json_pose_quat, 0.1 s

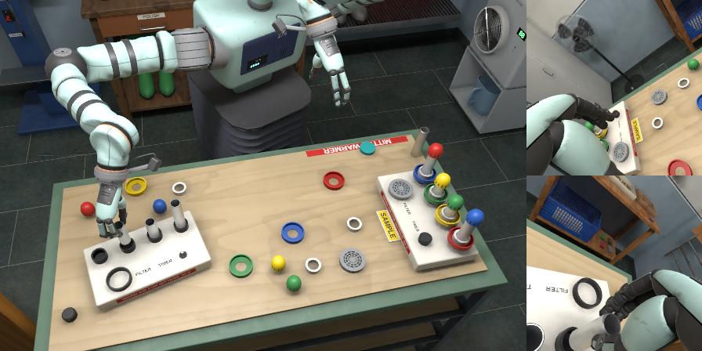R 431 -582 992, 0 0 -100, 64 -77 0, 16, tips 12 24 104, 20 52 105, 5 53 105. L 462 -75 1166, 0 0 -100, -100 0 0, 81, tips 13 10 103, 18 -89 104, 3 -90 105. Base. Camera 1020 -585 1806, -52 33 -79, 53 85 0
{"right": {"position": [0.431, -0.582, 0.992], "rotation": [0.000, 0.939, 0.343, 0.001], "gripper": 0.016, "thumb": [0.012, 0.024, 0.104], "index": [0.020, 0.052, 0.105], "middle": [0.005, 0.053, 0.105]}, "left": {"position": [0.462, -0.075, 1.166], "rotation": [0.000, 0.707, -0.707, -0.001], "gripper": 0.081, "thumb": [0.013, 0.010, 0.103], "index": [0.018, -0.089, 0.104], "middle": [0.003, -0.090, 0.105]}, "base": [0.000, 0.000, 0.000]}

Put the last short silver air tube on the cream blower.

{"right": {"position": [0.431, -0.582, 0.991], "rotation": [0.000, 0.939, 0.343, 0.000], "gripper": 0.001, "thumb": [0.014, 0.044, 0.097], "index": [0.018, 0.040, 0.101], "middle": [0.005, 0.043, 0.101]}, "left": {"position": [0.462, -0.074, 1.167]}}
